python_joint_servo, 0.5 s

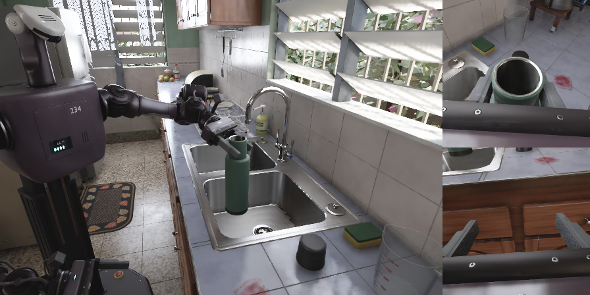R joints 68 71 -122 114 30 4 62, 485 -146 5, 68 69 -26, 71 -70 0, 110. L joints 50 59 -31 119 -57 -42 104, 620 226 254, 90 -12 -43, -14 -99 0, 55. Torso joints 722. Camera 930 -416 569, -47 79 -40, 86 51 0
right.servo_j([1.185, 1.240, -2.135, 1.993, 0.526, 0.065, 1.079])
right.gripper.move(0.110)
left.servo_j([0.866, 1.031, -0.542, 2.072, -0.988, -0.728, 1.812])
left.gripper.move(0.055)
torso.move(0.722)

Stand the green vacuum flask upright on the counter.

right.servo_j([1.180, 1.241, -2.136, 1.994, 0.538, 0.068, 1.075])
left.servo_j([1.019, 0.695, -0.719, 1.912, -0.958, -0.861, 1.704])
left.gripper.move(0.045)
